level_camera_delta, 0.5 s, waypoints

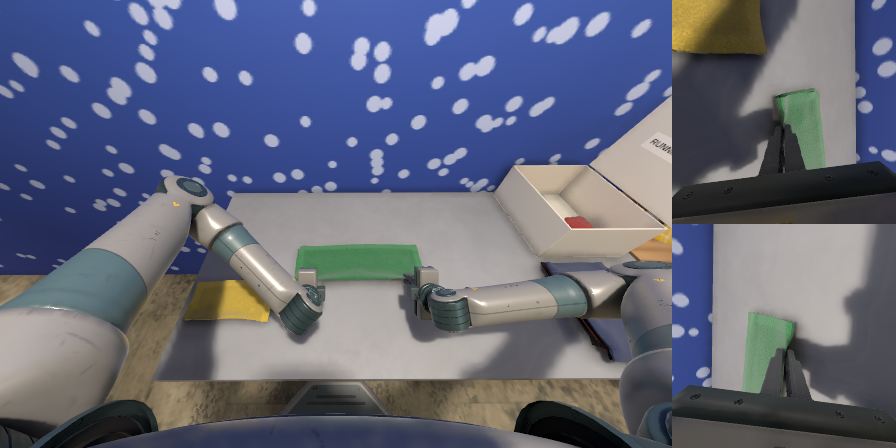R 234 667 346, -1 75 67, 0 67 -75, 8. L -74 666 342, 0 75 67, -1 -67 75, 5. Base. Head 0 49. Camera 691, 0 75 66, 100 0 0

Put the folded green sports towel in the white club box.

R500493506500500500516 L500493505500500500520 B500500500 E500500
